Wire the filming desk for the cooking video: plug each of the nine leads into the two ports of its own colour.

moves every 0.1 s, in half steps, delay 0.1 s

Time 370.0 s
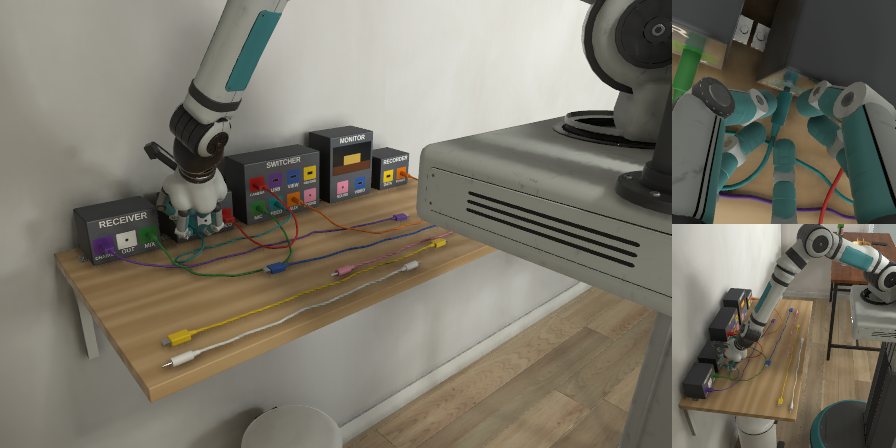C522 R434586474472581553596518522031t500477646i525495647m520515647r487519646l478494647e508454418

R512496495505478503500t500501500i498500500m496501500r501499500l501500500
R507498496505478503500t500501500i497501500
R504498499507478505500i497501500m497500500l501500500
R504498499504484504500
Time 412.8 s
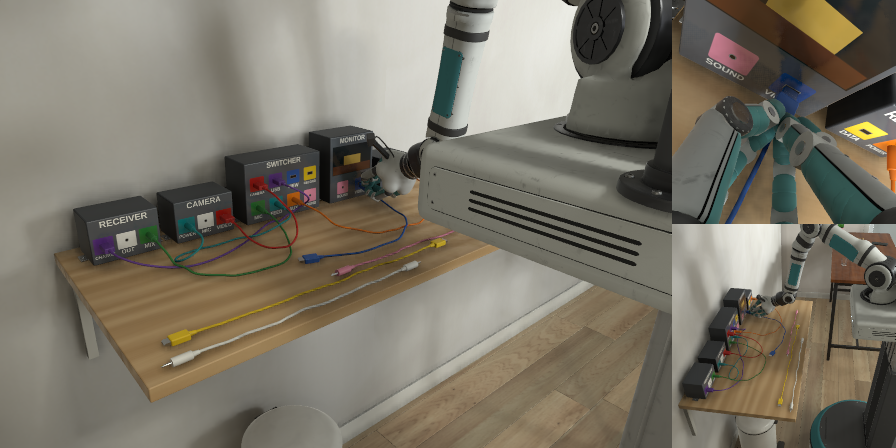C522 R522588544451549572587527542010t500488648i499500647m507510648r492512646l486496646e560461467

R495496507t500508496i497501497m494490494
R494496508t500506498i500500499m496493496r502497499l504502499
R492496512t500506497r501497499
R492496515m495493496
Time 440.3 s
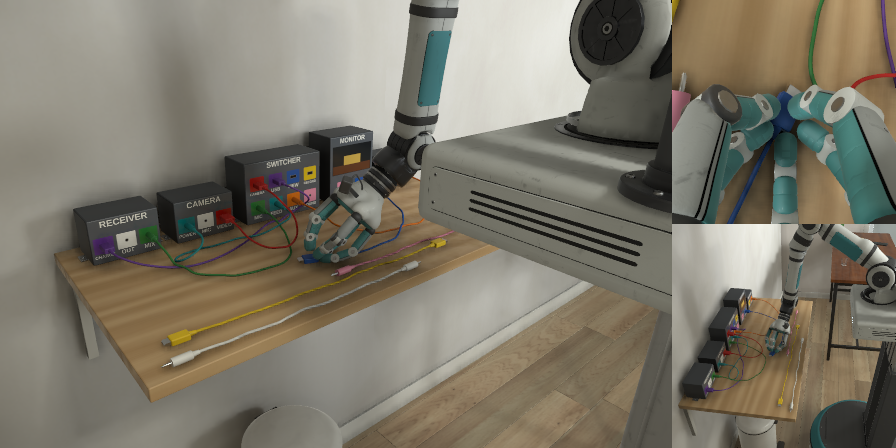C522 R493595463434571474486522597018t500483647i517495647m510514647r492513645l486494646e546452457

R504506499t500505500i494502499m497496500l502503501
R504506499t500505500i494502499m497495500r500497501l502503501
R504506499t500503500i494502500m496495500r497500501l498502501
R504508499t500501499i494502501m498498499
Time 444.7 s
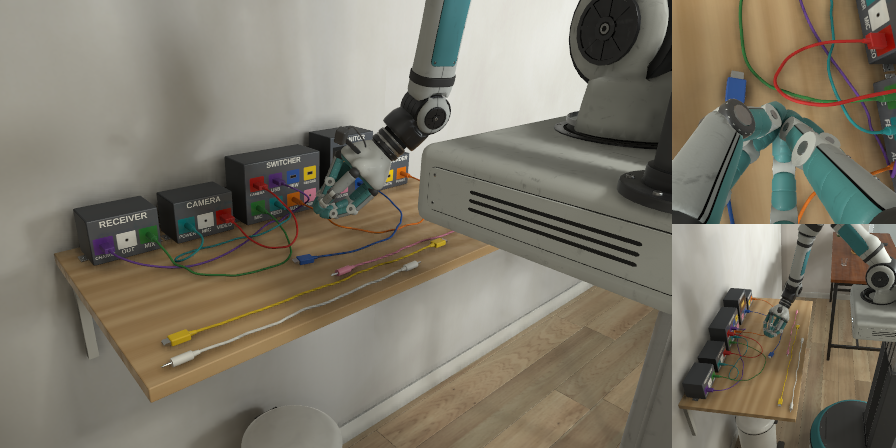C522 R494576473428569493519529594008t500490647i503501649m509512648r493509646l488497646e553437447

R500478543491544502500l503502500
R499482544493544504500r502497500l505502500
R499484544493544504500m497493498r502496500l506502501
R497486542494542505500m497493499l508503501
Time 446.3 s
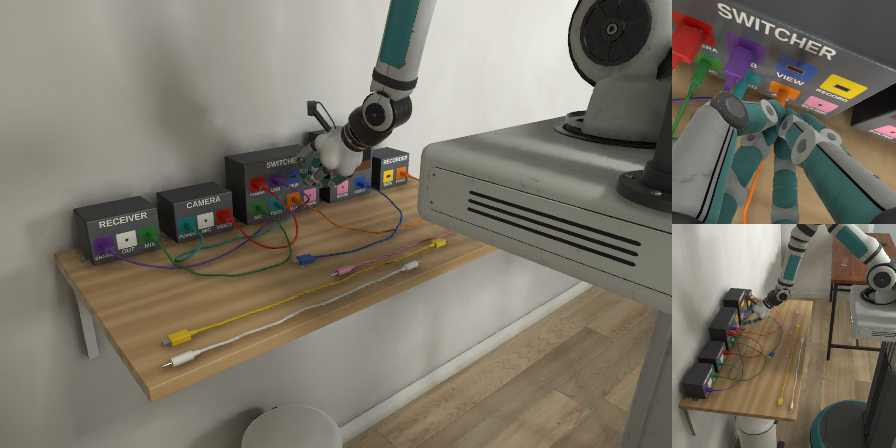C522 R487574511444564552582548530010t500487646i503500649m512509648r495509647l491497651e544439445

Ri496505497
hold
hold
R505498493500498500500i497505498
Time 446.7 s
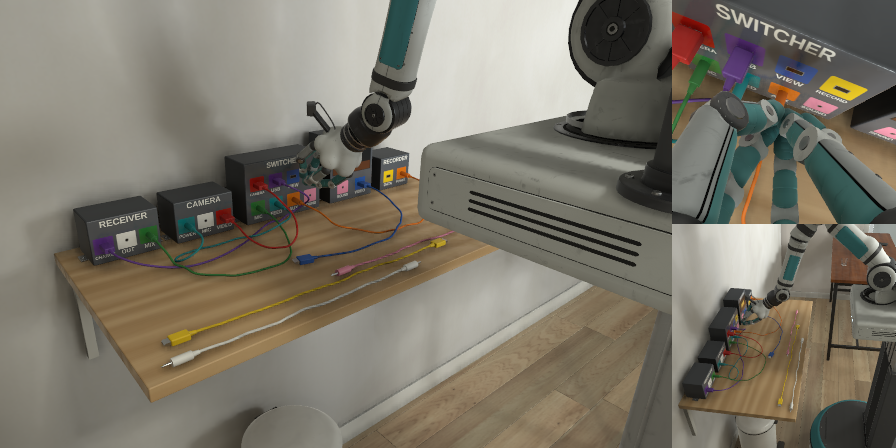C522 R487574511444564552582548530010t500487646i503500649m512509648r494509647l491497650e543440445

R509496486501492499500m497493496r502495497l507503496
R513496478501484499500t500499500i502503500m499496497r499498498l502502497
R516498473502478496500t500493500i511500500m504502498r495504499l493499498
R518500466503472495500t500489500i519497498m506506498r492509499l487497497
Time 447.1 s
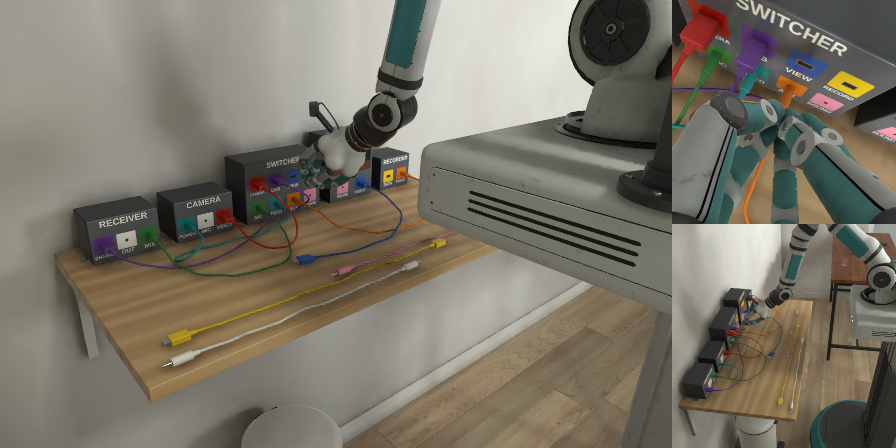C522 R488574508440565547580547537012t500486646i503500649m513510648r494510647l490497650e545439445

R516502464503464495500i522496500m506506499l488497498
R518504463503460495500i516497499r495506501
R516504461505458493500t500499500i507498499m499503500l496498500
R517506458506456495500i501498499m497502500r500500501l499499500
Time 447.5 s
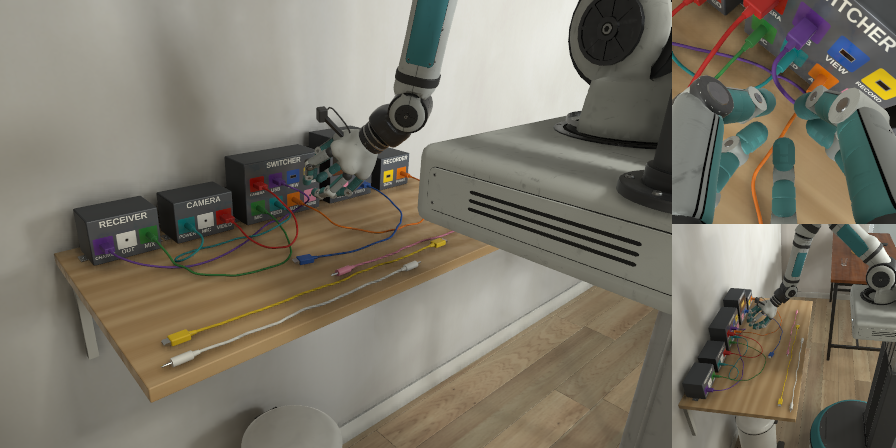C522 R492575500433566532569542559031t500476646i522497647m519515647r487518646l479494647e550438447

R515508457506454495500t500501500m496501500
R514508458506454495500t500502500i499498500l501500500
R514508461507456496500m498500500
R512510460506458498500m498500500
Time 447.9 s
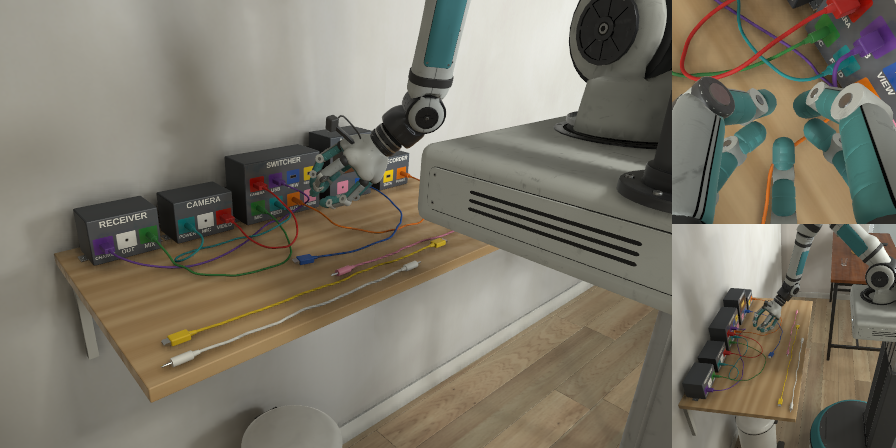C522 R494577490428568512547535581029t500478646i521495647m515517647r487518647l479494647e553438449

R512510460506458498500
R512512460509456498500i499499500
R510512459509454498500m499500500l501500500
R510514459507454499500
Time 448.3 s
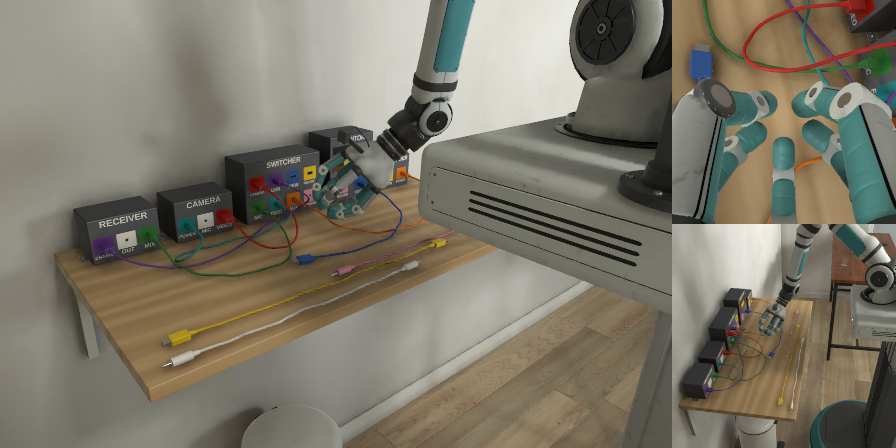C522 R497580481428569493519530594028t500478646i521494646m514517647r487517647l479494647e555440452

R508516461507456499500t500501500m499500500
R506520465508460501500m499500500
R504520465507464502500
R502518472504472502500
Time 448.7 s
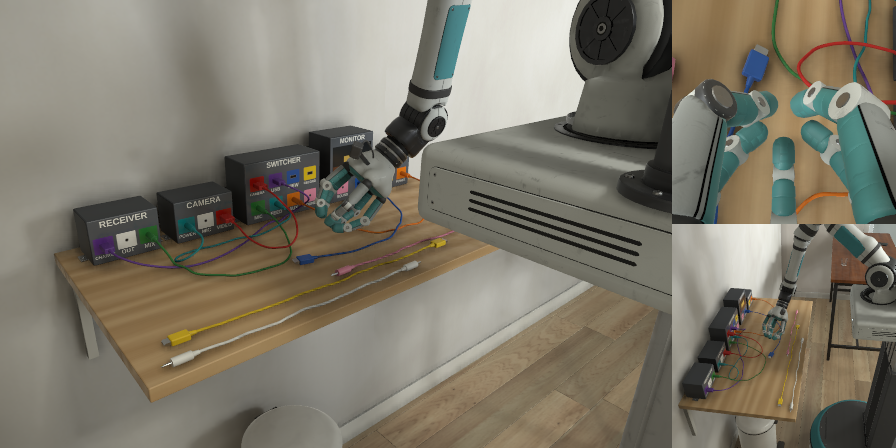C522 R498584473434570475489524596027t500479646i520494646m513517647r487517647l480494647e554444454

R500516479503480500500
R500514484
R499508493500496500500
R500502497
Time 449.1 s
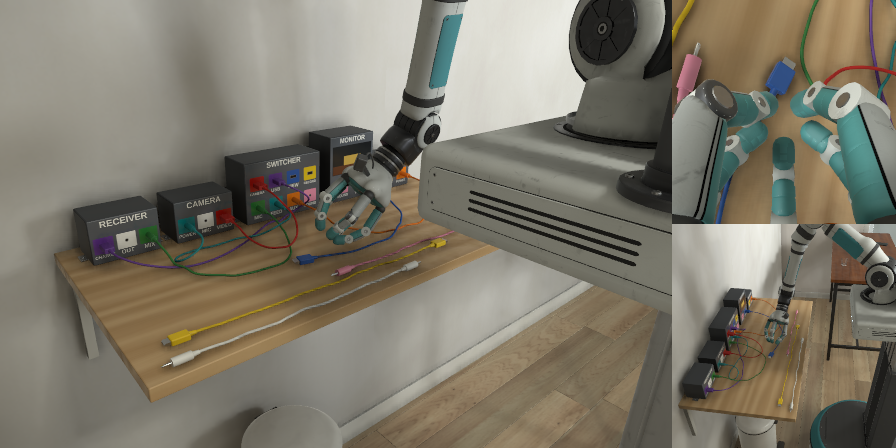C522 R498587468437571468477522595027t500479646i520494646m513517647r487517647l480494647e552447456

R501500499
hold
hold
R496500496
R489504488
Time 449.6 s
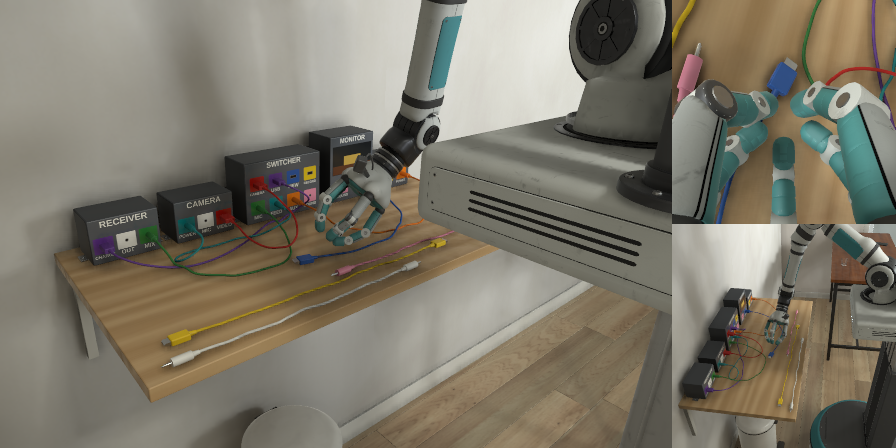C522 R498588468437571468476522595027t500479646i520494646m513517647r487517647l480494647e551448456

R480510480
R474512477
R476514479
R480516483503502500500
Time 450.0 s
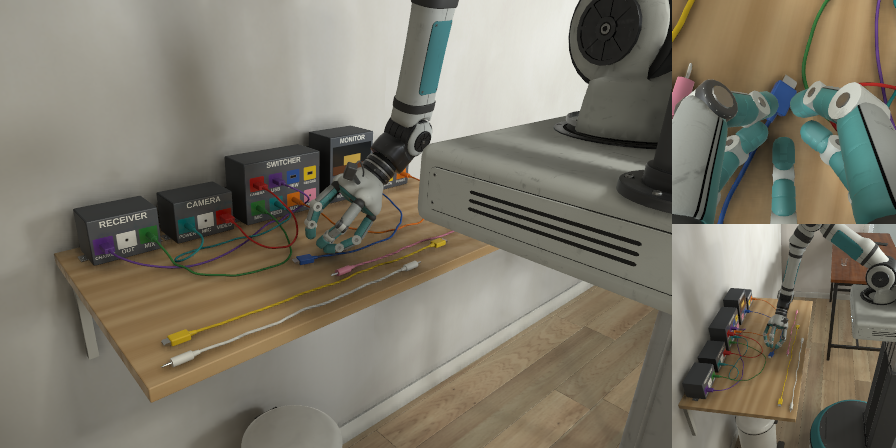C522 R493590464437571467476522595027t500479646i520494646m513517647r487517647l480494647e548449455

R488516489
R498514494
R501510499
R501506499t500501500i498500500m499499500r501498500l502500500
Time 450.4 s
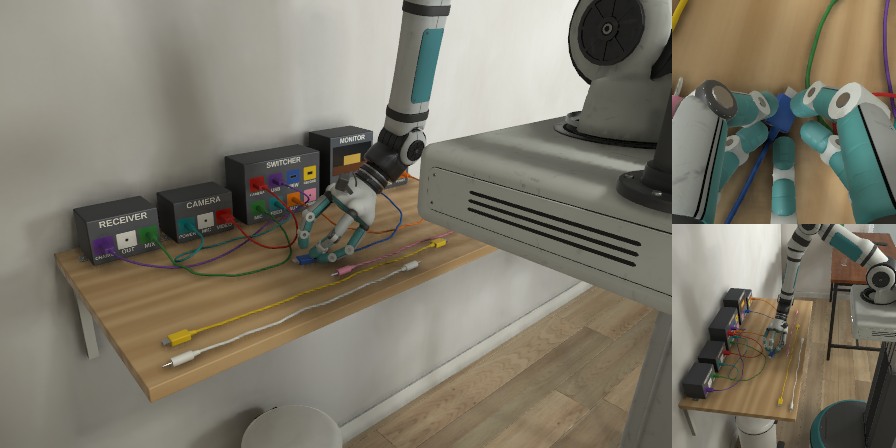C522 R491594462437571469477521595026t500479646i520494646m513517647r488517646l481493646e544452456

R501508499t500504500i495501500m497496500r502496500l504502500
R503510500
Rt500504500i495502500m497496500r501497501l502502501
R504506499t500504501i495502500m497495500r500497502l502503502
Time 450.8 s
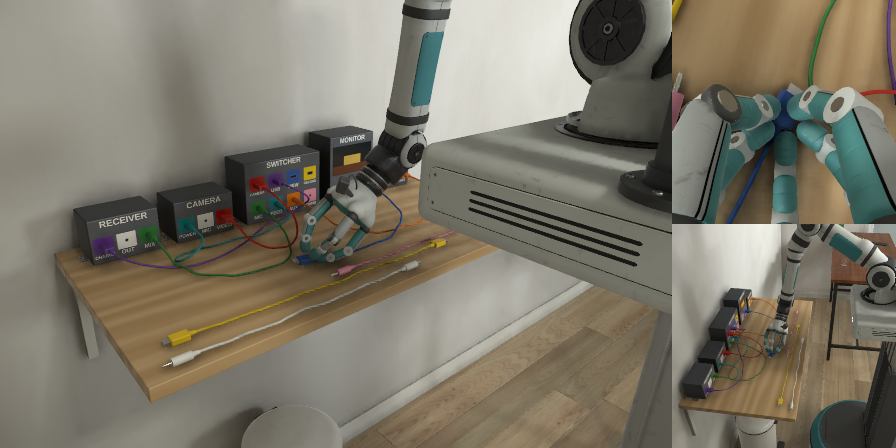C522 R491595463437571469477521595017t500483646i516495647m510514647r493512645l487493645e544453456

R504506499t500504500i495502500m497496500r500497501l502503501
R504506499t500505500i495502500m496495500r500496501l502503501
R504506499t500506499i495502500m495495499r500496501l503504501
R504506499t500501500i494502500m498499499r500495501l498503501
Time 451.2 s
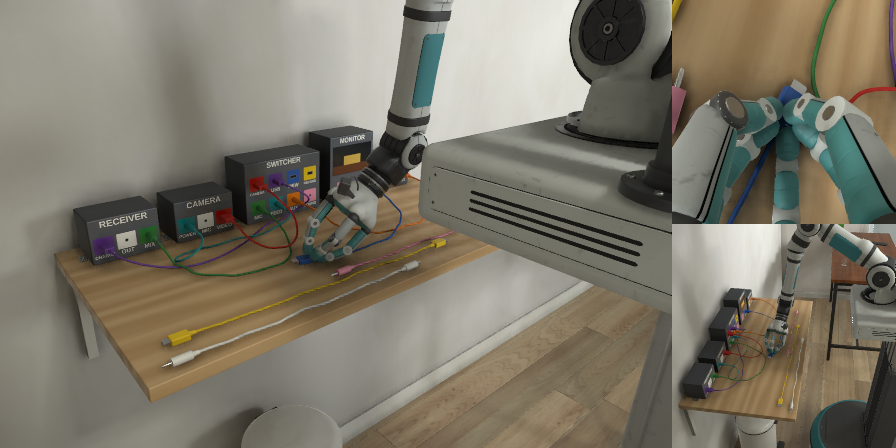C522 R492596463437571469477521595011t500485648i511496647m509511648r496510646l491494646e544453457

Rt500501498i493502501r501494502
Ri492503501r502492502
Ri492503499r498498499
R502506496t500509496i489504492m493491494r503490493l506506496
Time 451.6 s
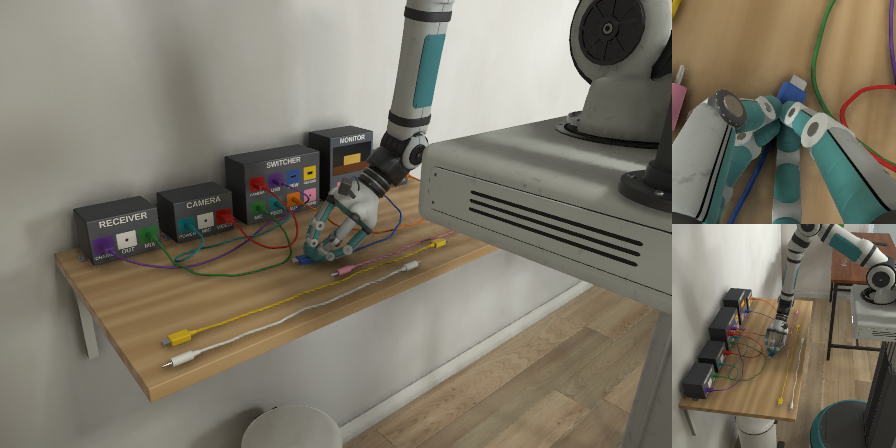C522 R492596463437571469477521595009t500484647i507497650m509511648r499507649l492493646e545454457

Rl507506496
hold
hold
R502506496500498500500
hold
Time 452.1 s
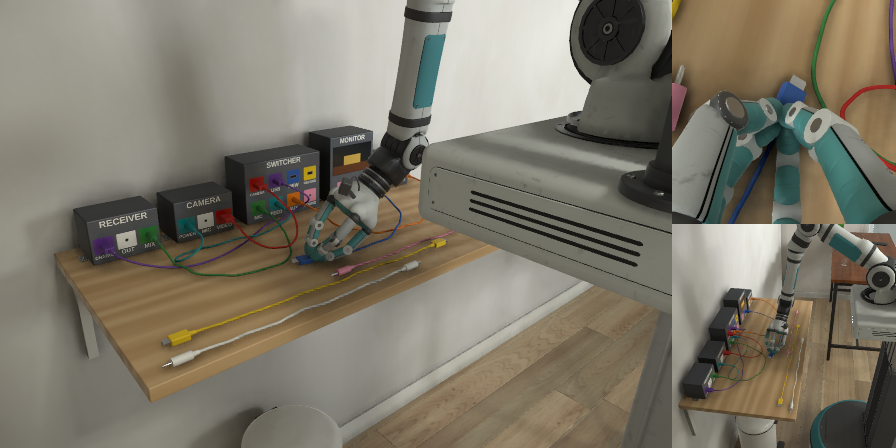C522 R492596463436571469477521595007t500486647i506497648m508509647r499507647l492494646e545454457

hold
R502502496i491504494
R502500496
R500496497
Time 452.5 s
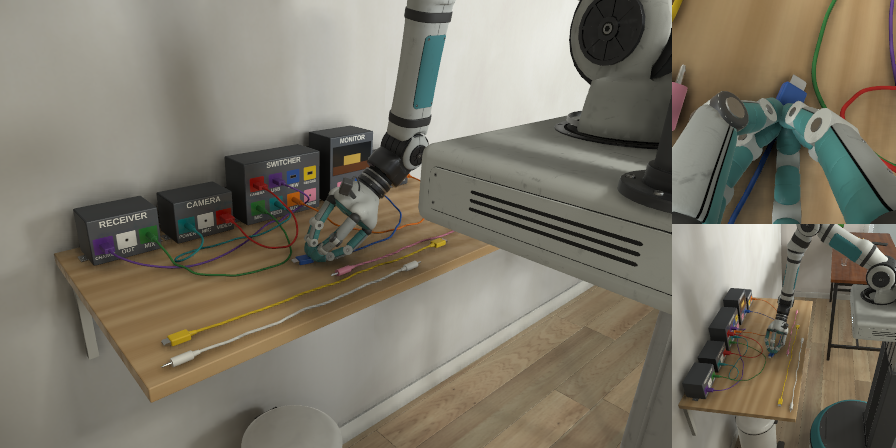C522 R492596463436570468476521595007t500486647i506497648m508509647r499508647l492494646e545454457

R500494497
R502490496
R503488497t500507497i491504494m492492495r504490494l508505495
R503482500t500508496i489504493m491491494r505489493l510505494
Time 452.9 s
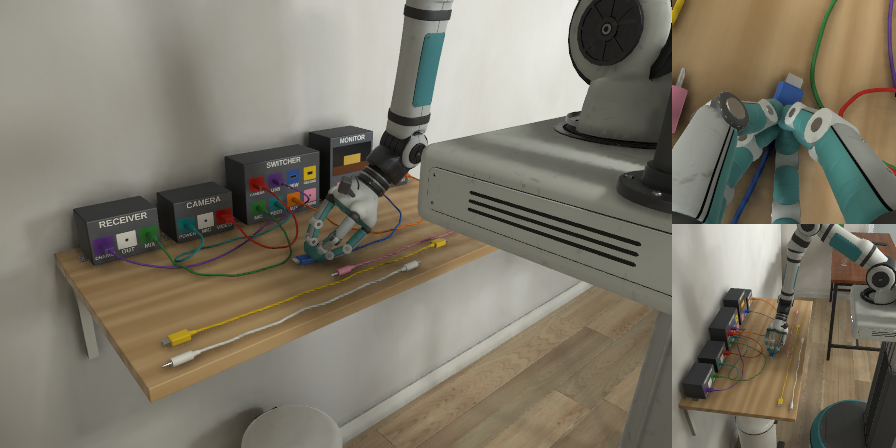C522 R492595463437571468476521595006t500487647i505497647m509509647r498507648l491495647e545453457

R503476500t500509495i488505492m490490492r506487491l511506492
R501470499t500510495i486505492m489489491r507486491l513506492
R501468499t500511494i485506491m489488491r508485490l514506491
R501480499i484506490m488487490r509484489l515507490
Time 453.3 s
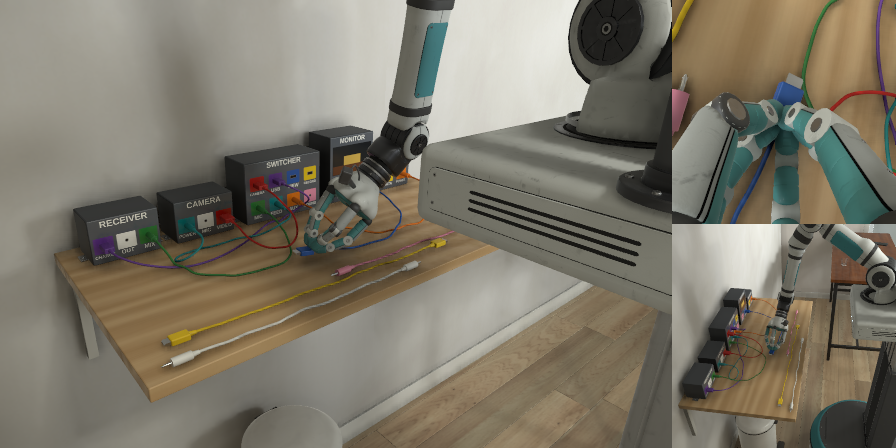C522 R492590463437571468476521595006t500487647i505497647m509509647r498507648l491495647e546449454

R501492499t500512493i483506489m487486489r510482488l516507489
Rt500513493i482507488m487485488r511482487l517507488
Rt500514492i481507487m486484487r511481486l518508487
R503498500r512480486l519508487
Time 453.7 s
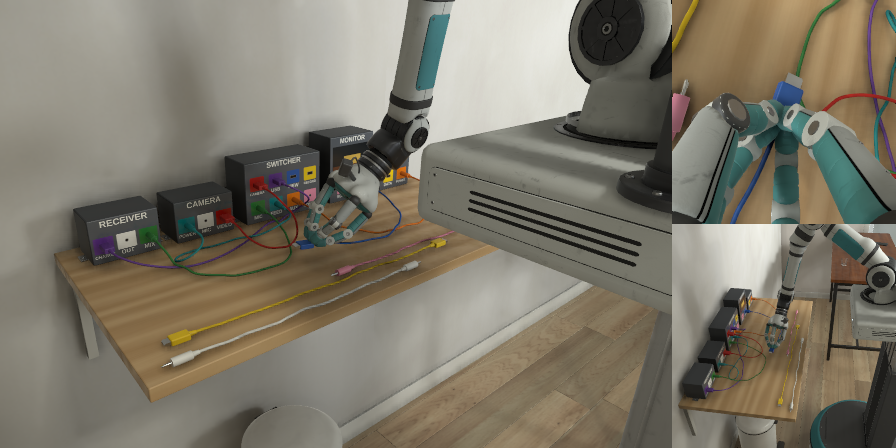C522 R492588463437571468476521595005t500488647i504498647m509508647r498507648l491495647e547447453

R504490502500502500500i480507487
R504482504500506500500
R504470510500514497500
R503464516500522497500t500517489i476509482m483481483r514477481l523509483
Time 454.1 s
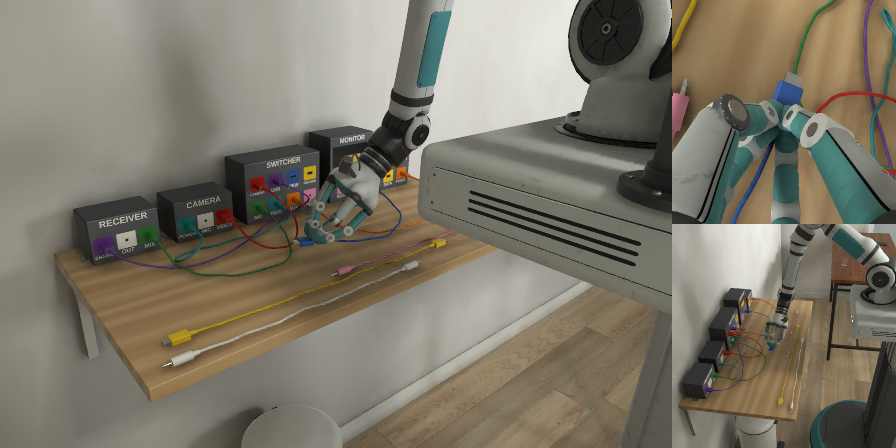C522 R492586464436571470478521595005t500488647i504497648m509508647r498506648l491495647e547445452

R504460523500532497500t500518488i474510480m482479481r516475479l525510481
R505464530500538494500t500519488i473510479m481479480r516474478l526511480
R504468531500540494500t500520487i472510477m481478479r517473477l527511478
R502474533499540496500i471511476m480478478r518472475l528511477
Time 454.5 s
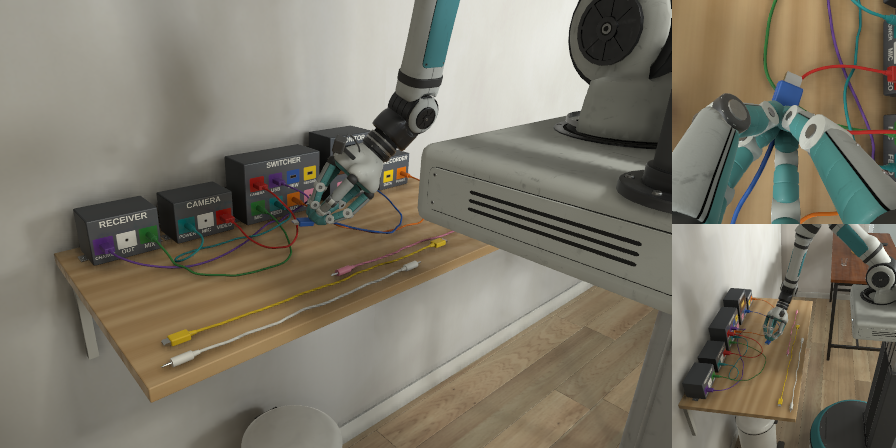C522 R492578469433573484501522598004t500488646i504498648m509507647r498506648l491495647e550437446

R502476536498544494500t500521486i470511475m480477477r518471474l529511476
R502478538498546494500t500520486i471511476m480478478r517472475l528511477
R500480540498546494500t500521485i469511474m479476476r519471473l529512475
R499482544498548494500t500520486i471511476m480478478r517472475l528511477
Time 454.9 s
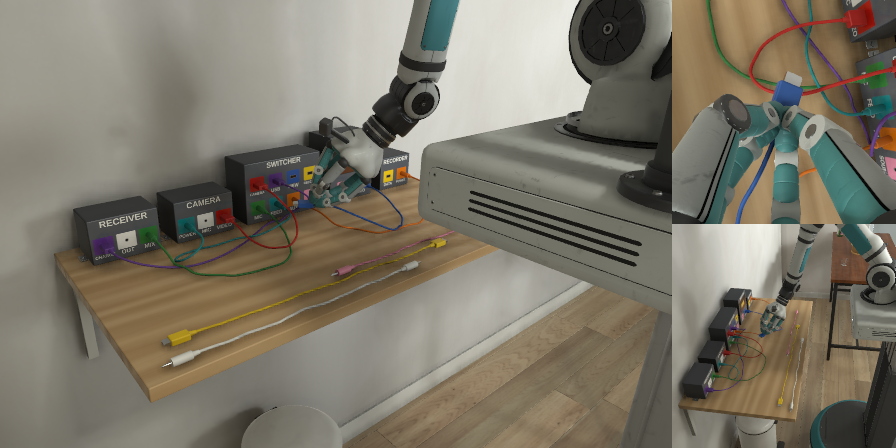C522 R492573478435576505533522592004t500488646i504498648m509507647r498506648l491495647e552432440

R499484547498550494500
R497486548498548494500t500521485i469511474m479476476r518471473l529512475
R496490547496546496500t500524483i466512470m478474472r520468469l532513471
R496492547496546496500t500526481i464513466m476472469r522466465l534513468
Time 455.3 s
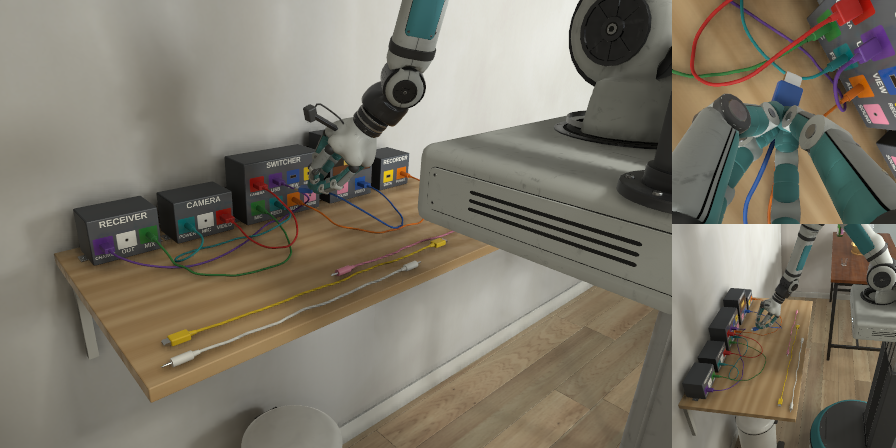C522 R492570488444579525564522573003t500489646i503498648m508507647r498506648l491495647e550429436

R496494547496544496500i463513465m476471468r522465464l535514467
R493496544496540498500t500527480i462513464m475471467r523465463l536514466
R492498539496534498500i462514463m475471466r523464462l536514465
R494500535497528497500t500525482i465513467m477473470r521466466l534513469
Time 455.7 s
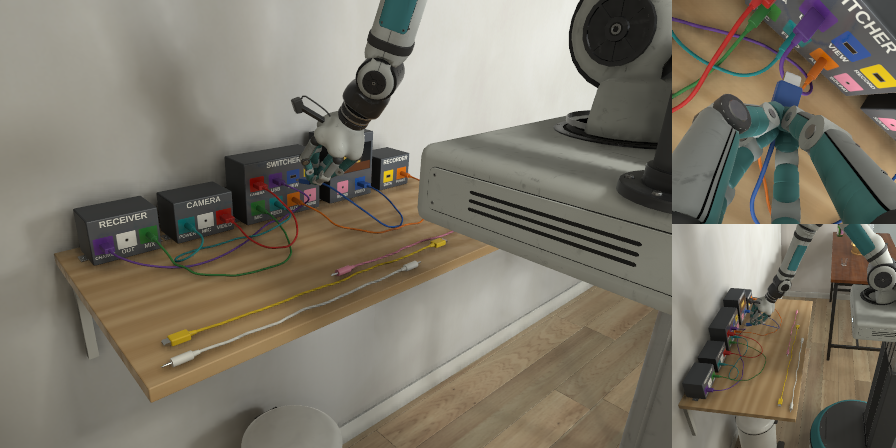C522 R490570499456581538585523548003t500489646i503498648m508506646r498506648l491495647e546429434

R494502529499524499500t500520487i471511476m481478478r517472475l528511477
R496504525499520501500
R494506524499514501500
R492506524497512503500t500521485i469511474m479477476r518470473l529512475
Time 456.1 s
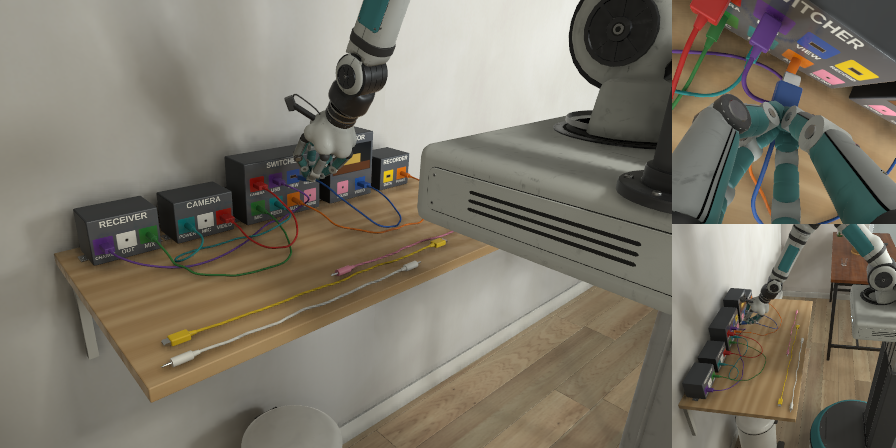C522 R488571505465583544592523531003t500488646i503498648m509507646r498506649l491495647e543432436

R492508521t500524483i466512470m478474472r520468468l532513471
R493510519500504500500t500526480i463513465m476472468r522465464l535514467
R496506514501502499500t500525481i464513466m477473469r522466465l534513468
R498504507501502499500t500520486i471511476m481478478r517472475l528511477
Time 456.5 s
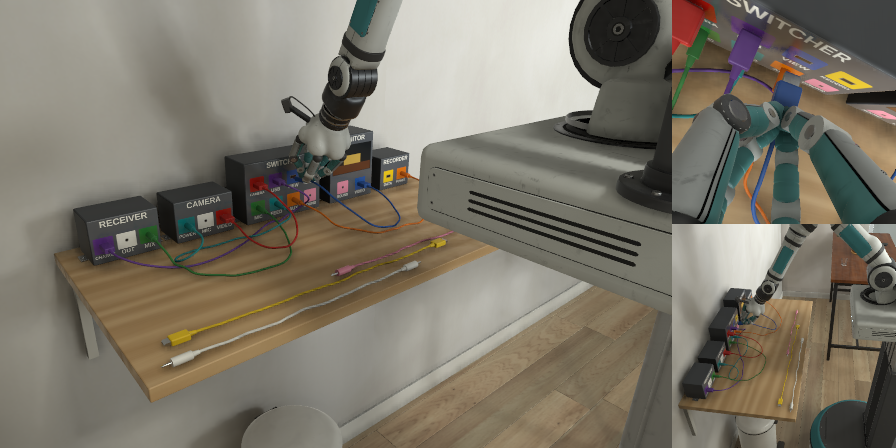C522 R486573510467583545594524526003t500489646i503498648m508506646r498506649l491496647e541435438

Rt500520487
hold
Rt500521486i469511474m479477476r519470473l529511475
Rt500524483i466512470m478474472r520468468l532513471
Rt500526480i463513465m476472468r522465464l535514467
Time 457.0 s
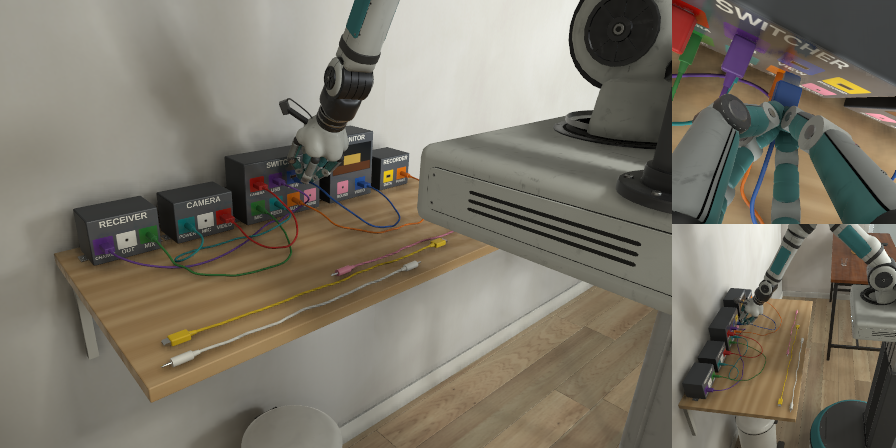C522 R486574511468583545594523525003t500488646i503498648m509507646r498506649l491495647e540436439

Rt500527479i462514463m475471466r523464461l536514464
R503498500t500523484i468512472m478476474r520469470l531512473
Rt500520487i471511476m481479478r517472475l528511477
hold
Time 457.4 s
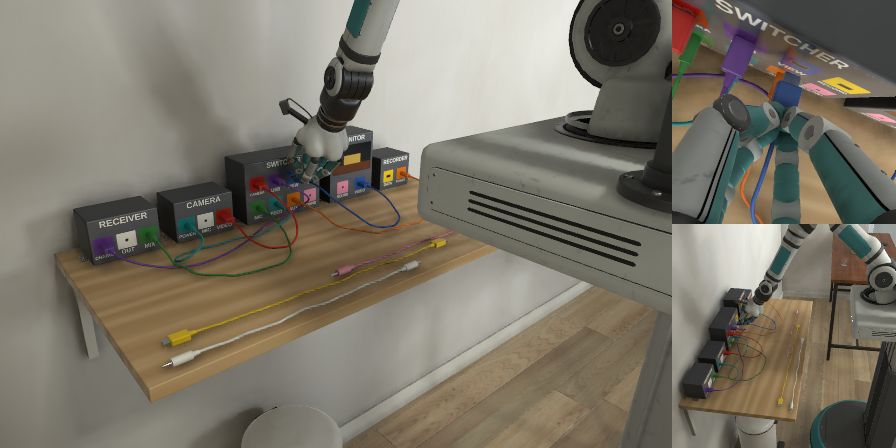C522 R486574511468583545594523525003t500489646i503498648m508506646r499506649l491496647e540436439

hold
R503498500503502500500t500524483i466512470m477474472r520467468l532512471
R501498501504502502500t500526480i463513465m476472468r522465463l535513466
R501500501505504503500t500527479i462514463m475471466r523464461l536514464
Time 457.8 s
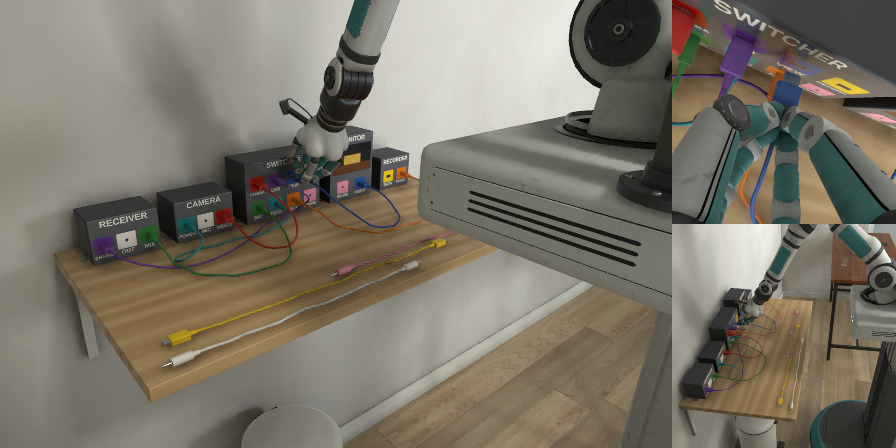C522 R486574512468583546594523524003t500488646i503498648m509506646r498506649l491496647e540436439

R501502501510506505500t500525481i465513466m477473469r522466465l534513468
R500500500510506505500t500520487i472511476m480479478r517472475l528511477
R500500500505504503500
hold
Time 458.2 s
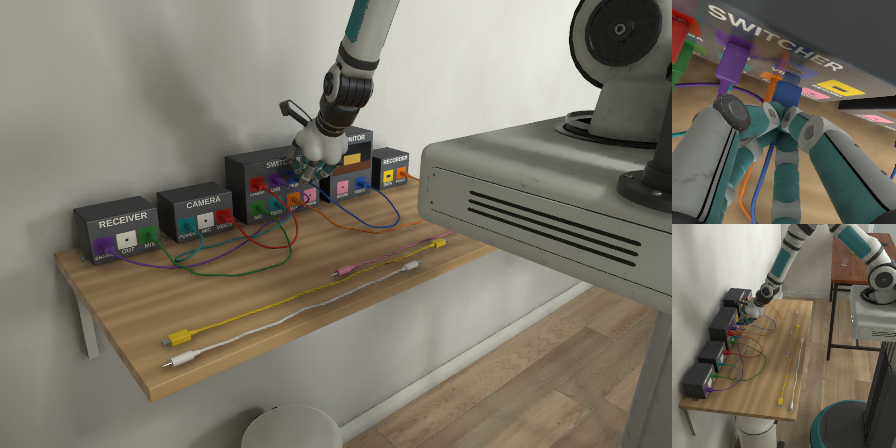C522 R485574512468579552594524522003t500489646i503498648m509506646r499507649l491496647e539437439

Rt500522484i468512472m478476474r520469470l531512473
Rt500525482i465513468m477473470r521466466l534513469
Rt500527479i462514463m475471466r523464461l536514464
hold
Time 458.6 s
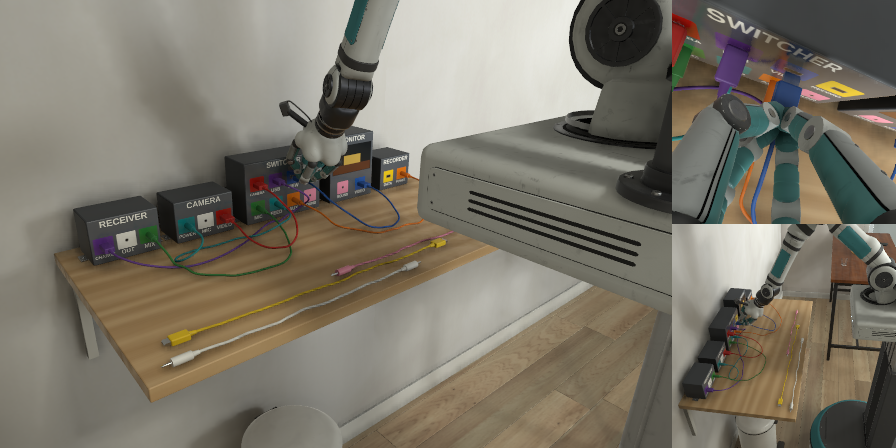C522 R485574512468579553594524522003t500489646i503498648m509506646r499507649l491496647e538437439

R503498500499502499500t500525482i465513467m476473470r521466465l534513468
R501498501t500519487i472511476m480479478r517472475l528511477
R498498504499500499500
R498498504t500521486i470511474m479477476r518470473l529511475
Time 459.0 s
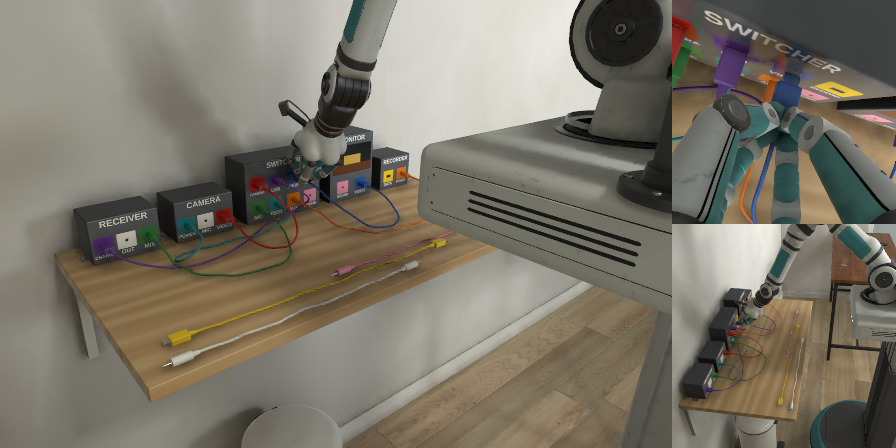C522 R485574513469579553595523521003t500489646i503498648m509506646r498507649l491496647e538437439

R495498507t500524483i467512470m477474472r520467468l533512471
R494496508t500526480i464513465m476472468r522465463l535513466
R497496508t500527479i462514463m475471466r523464461l537514464
hold
